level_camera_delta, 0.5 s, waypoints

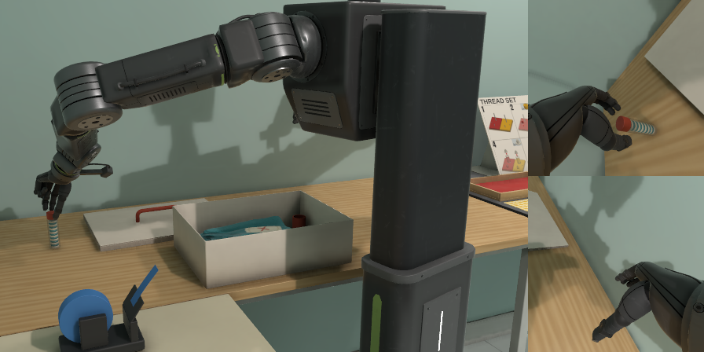R 128 250 1597, 0 100 0, -74 0 67, 81, tips 12 -11 103, 17 85 105, 3 89 105, -11 91 102, -23 88 86. L -485 400 1232, -28 96 -9, 58 10 -81, 45, tips 12 -11 104, 20 -68 106, 5 -68 105, -8 -33 56, -18 -33 50. Base. Camera 492, 0 25 97, 100 0 0

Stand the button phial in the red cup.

R500500500t501500500i500504498m500500500r500500500l500500500 L497506499535479452501t500500500i500500500m500500500r500500500l500500500 B500500500
